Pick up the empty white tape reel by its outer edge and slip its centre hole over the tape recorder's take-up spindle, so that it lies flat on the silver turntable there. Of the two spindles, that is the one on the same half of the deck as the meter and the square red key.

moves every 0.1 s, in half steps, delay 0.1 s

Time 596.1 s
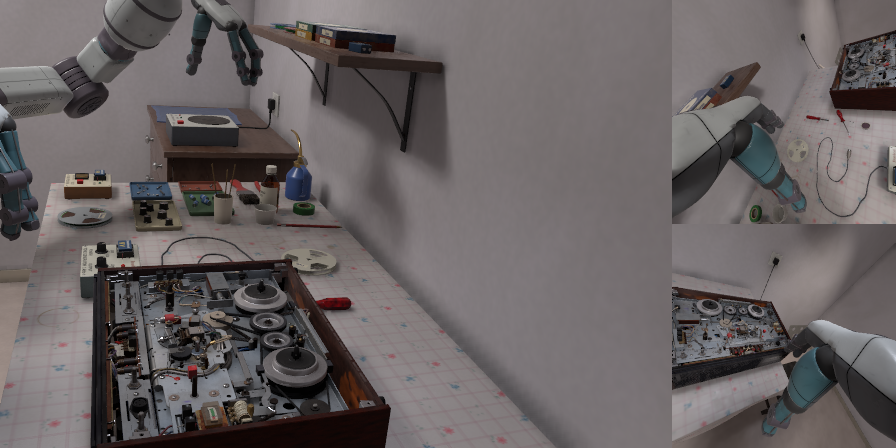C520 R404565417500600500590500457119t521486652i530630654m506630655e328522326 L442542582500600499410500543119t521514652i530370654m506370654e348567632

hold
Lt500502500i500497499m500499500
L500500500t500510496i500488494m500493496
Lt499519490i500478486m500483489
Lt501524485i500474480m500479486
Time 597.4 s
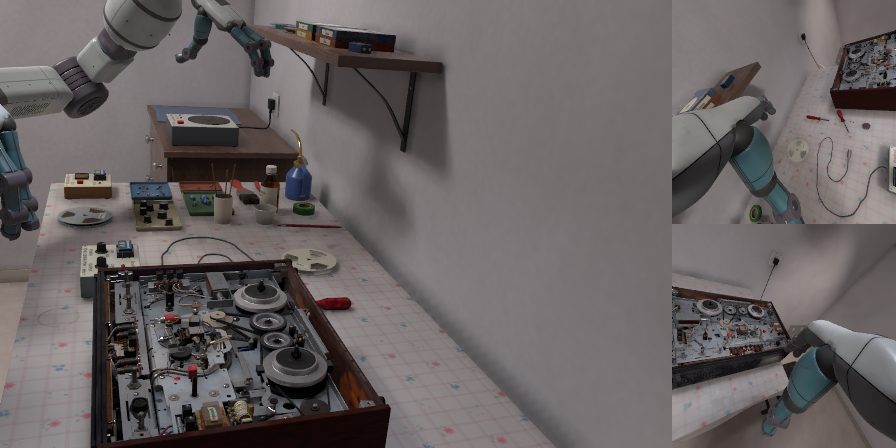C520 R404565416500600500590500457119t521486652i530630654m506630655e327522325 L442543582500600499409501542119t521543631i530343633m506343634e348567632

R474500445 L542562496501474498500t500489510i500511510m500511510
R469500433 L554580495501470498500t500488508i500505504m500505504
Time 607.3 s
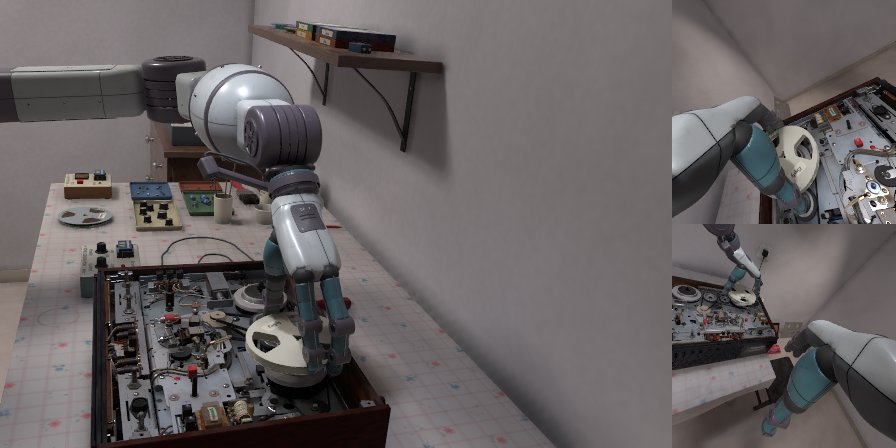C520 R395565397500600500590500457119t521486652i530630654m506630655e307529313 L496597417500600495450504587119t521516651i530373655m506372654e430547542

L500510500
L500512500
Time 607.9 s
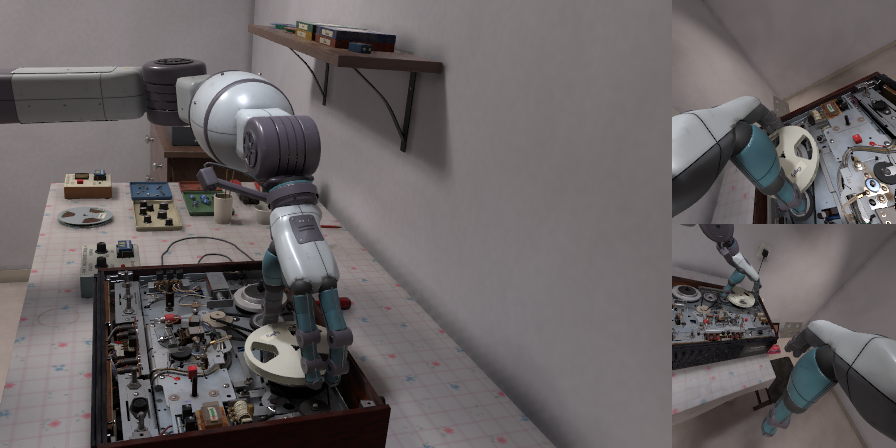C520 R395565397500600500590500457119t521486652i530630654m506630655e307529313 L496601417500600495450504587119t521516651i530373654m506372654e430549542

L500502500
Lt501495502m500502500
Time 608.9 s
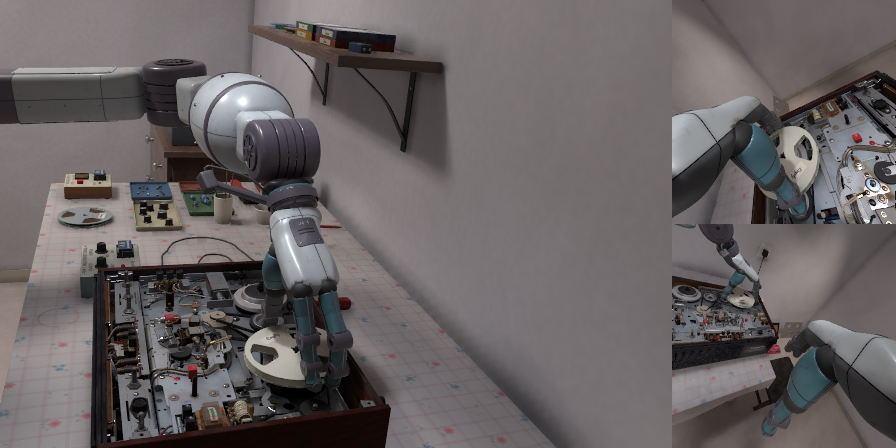C520 R395564397500600500590500457119t521486652i530630654m506630655e307529313 L496601417500600495450505587119t521518650i530373655m506371654e430549542

Lt500506497i500487494m500493497
Lt500508496i500484492m500491495
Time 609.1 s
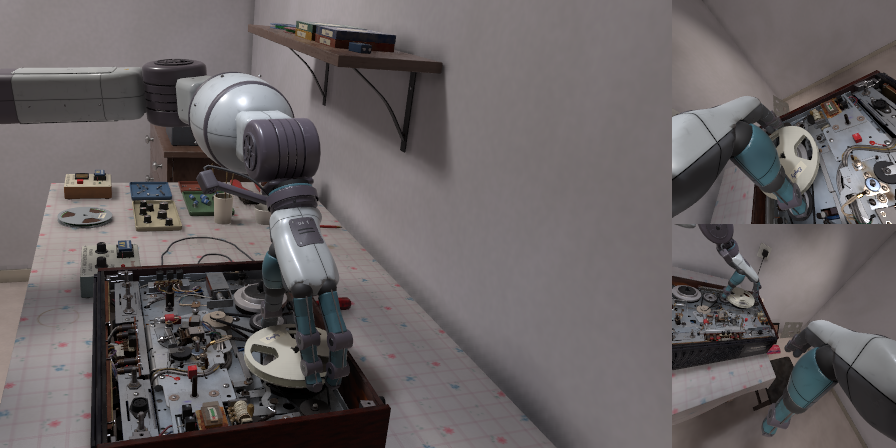C520 R395565397500600500590500457119t521486652i530630654m506630655e307529313 L496601417500600495450504587119t521519650i530372654m506369654e430549542

Lt500504498i500487494m500494497
Lt501499500i500493496m500498499
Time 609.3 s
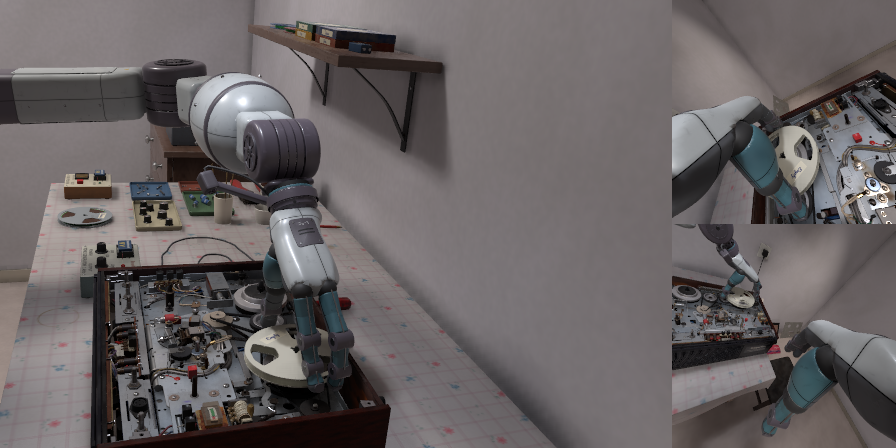C520 R395565397500600500590500457119t521486652i530630654m506630655e307529313 L496601417500600495450504587119t521525647i530364651m506363651e430549542

Li500497498
Lt500497500
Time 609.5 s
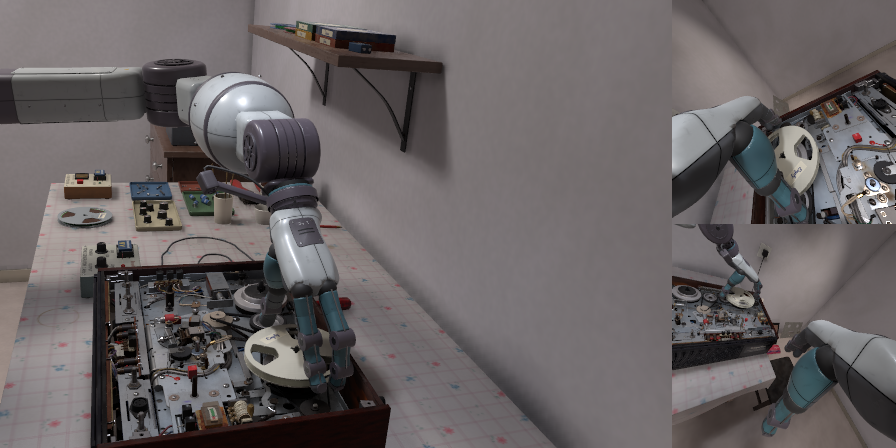C520 R395564397500600500590500457119t521486652i530630654m506630655e307529313 L496601417500600495450504587119t522523648i530363651m506362650e430549542

hold
hold
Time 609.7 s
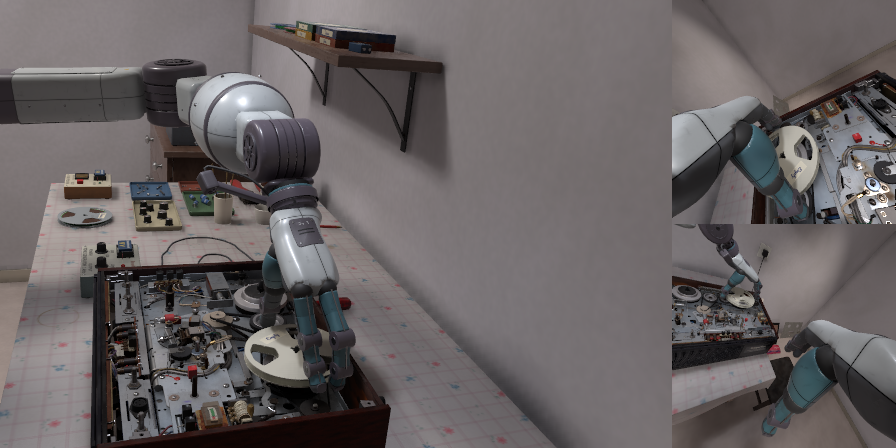C520 R395565397500600500590500457119t521486652i530630654m506630655e307529313 L496601417500600495450504587119t522521648i529365651m506363651e430549542

hold
L500498500i501494497m500499500
L500486500t500504498i501491495m500496498
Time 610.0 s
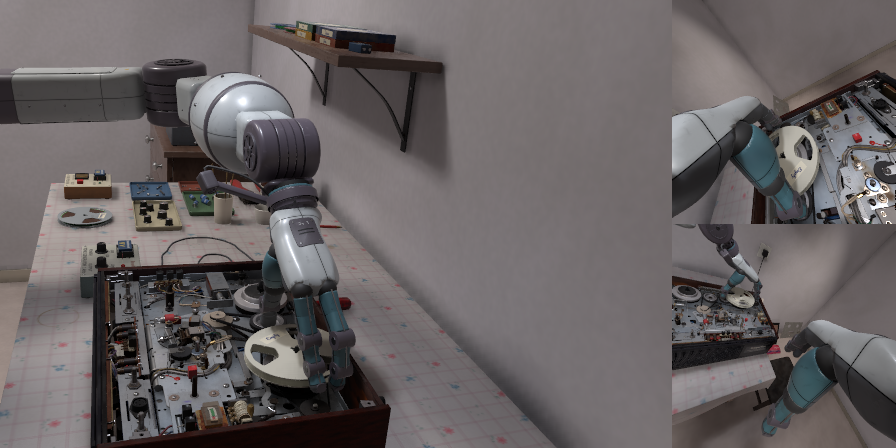C520 R395565397500600500590500457119t521486652i530630654m506630655e307529313 L496601417500600495450504587119t521521648i529365651m506363651e430549542

L499470502t497506496i500492494m500494495
L494446510e496482509
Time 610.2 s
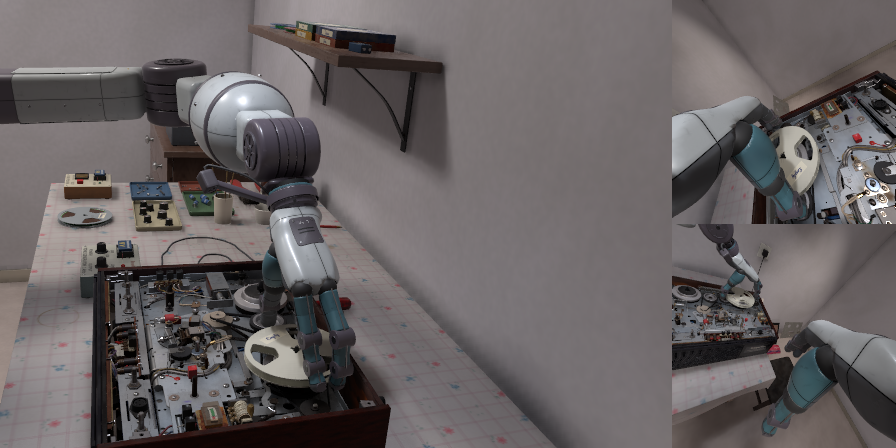C520 R395565397500600500590500457119t521486652i530630654m506630655e307529313 L496600417500600495450504587119t521521647i530364651m506362650e430548542

L488426519t498503498i500495495e493478520
Re498496500 L480414538t502502500i500498498
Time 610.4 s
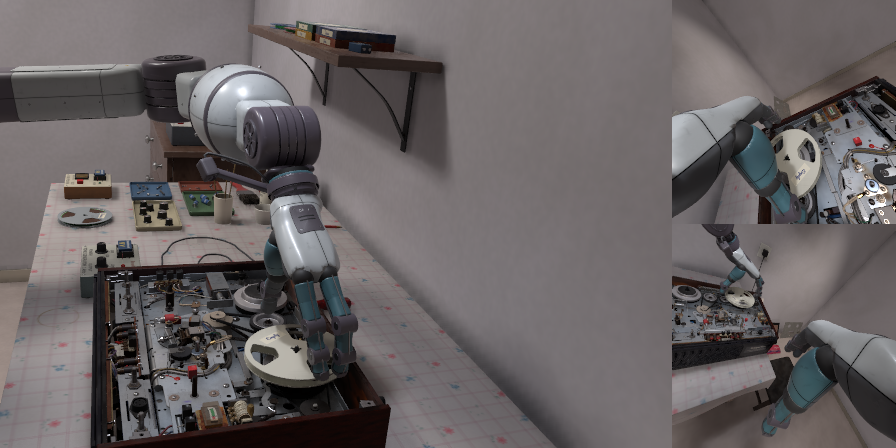C520 R395565397500600500590501457119t521486652i530630654m506630655e307529313 L495596417500600495450504587119t519526645i530359647m506358647e430547543

L472418554t503501500m500499500
L467426566
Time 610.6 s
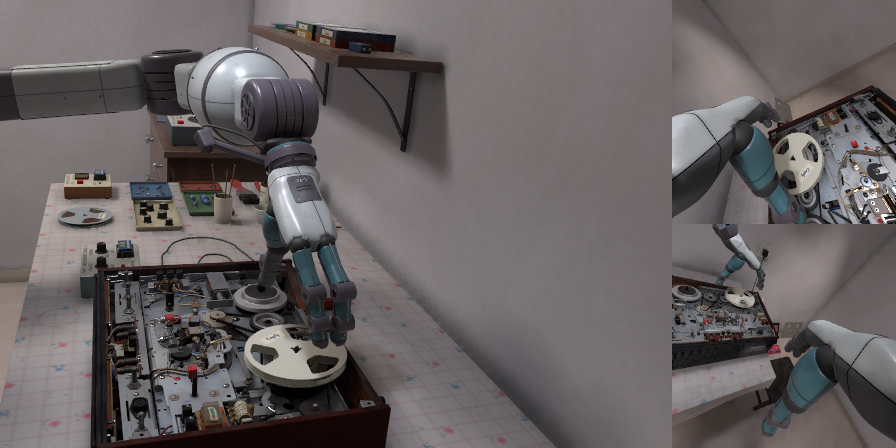C520 R395565397499600500590501457119t521486652i530630654m506630655e307529313 L493587421500600495450504587119t519527644i530356645m506357646e428543547

L463450569e475488568
L472466556e479496557
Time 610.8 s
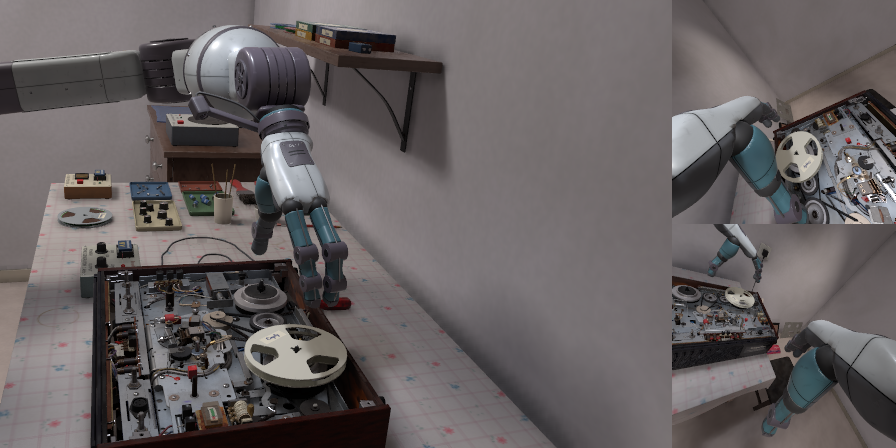C520 R395564397500600500590500457119t521486652i530630654m506630655e306529313 L489578429501600495450505587119t522527644i530357645m506356646e425539557

L483482539e486498536
L490492519500500502500e492498518
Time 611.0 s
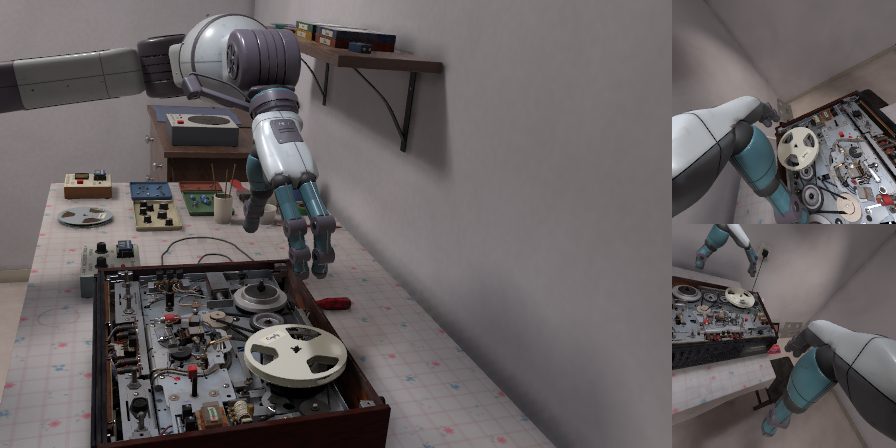C520 R395564397500600500590500457119t521486652i530630654m506630655e306528313 L486574435501600495450505587119t522527644i530357645m506356646e423539561

Le498502507
hold
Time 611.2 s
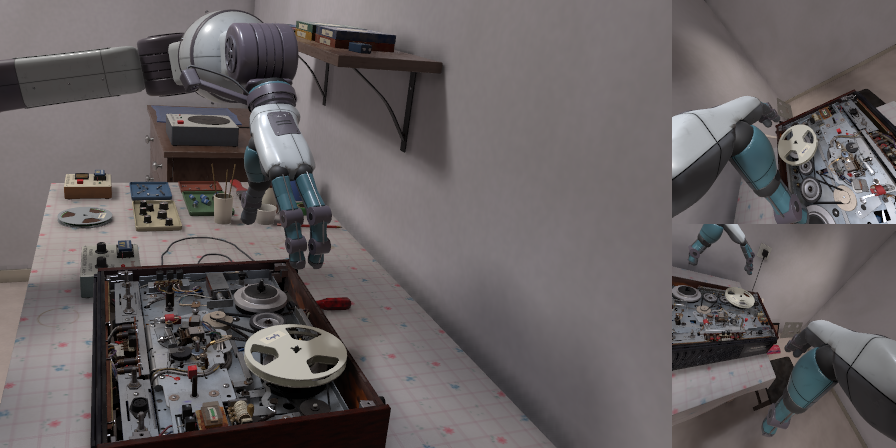C520 R395565397500600500590500457119t521486652i530630654m506630655e307529313 L485574437501600495450505587119t522527644i530357645m506356646e423539562

hold
hold
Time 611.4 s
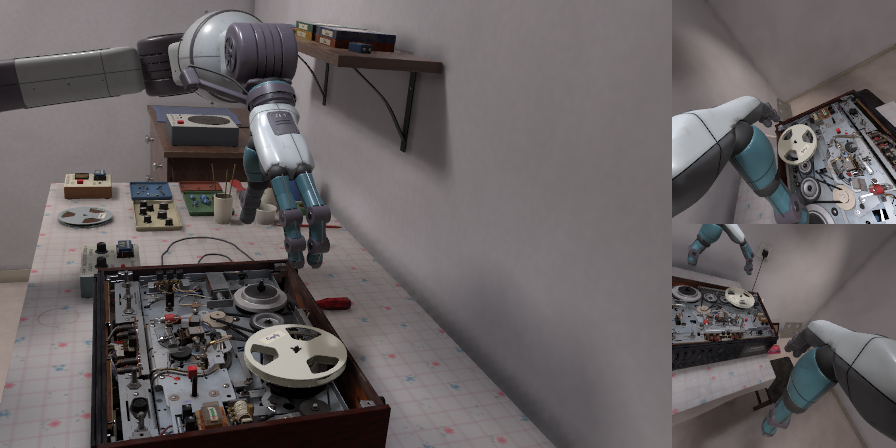C520 R395564397500600500590500457119t521486652i530630654m506630655e307528313 L485574437501600495450505587119t522527644i530357645m506356646e423539562

L500500500
hold
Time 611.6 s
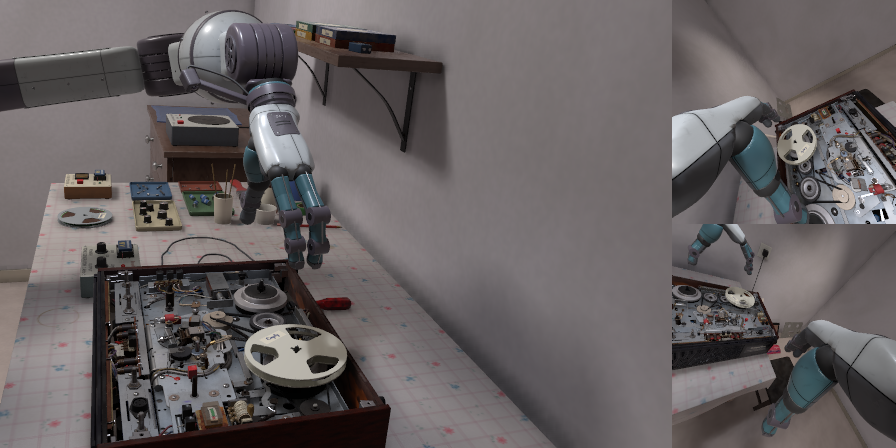C520 R395565397500600500590500457119t521486652i530630654m506630655e306528313 L485574437500600495450505587119t522527644i530357645m506356646e423539562

hold
hold
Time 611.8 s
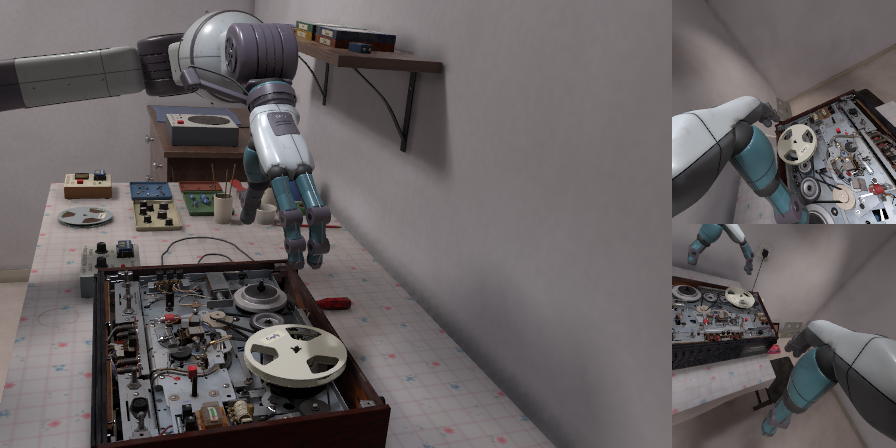C520 R395565397500600500590500457119t521486652i530630654m506630655e306528313 L485574437500600495450505587119t522527644i530357645m506356646e423539562

hold
hold
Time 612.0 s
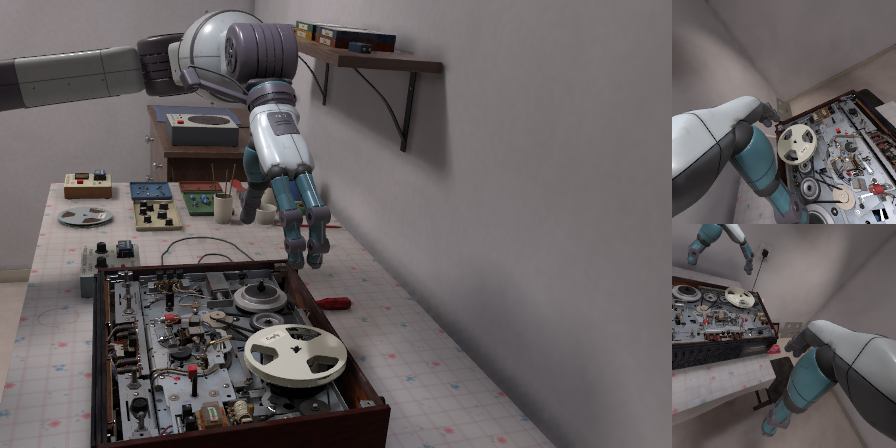C520 R395565397500600500590500457119t521486652i530630654m506630655e306528313 L485574437500600495450505587119t522527644i530357645m506356646e423539562

hold
hold
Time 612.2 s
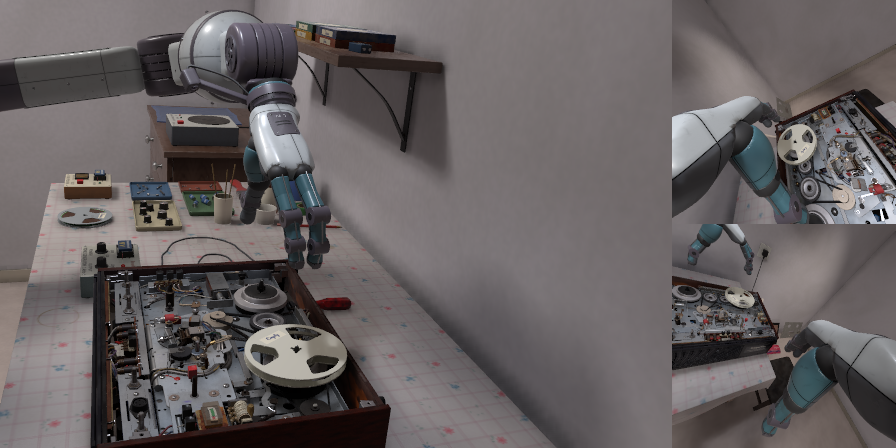C520 R395565397500600500590500457119t521486652i530630654m506630655e306528313 L485574437500600495450505587119t522527644i530357645m506356646e423539562

done
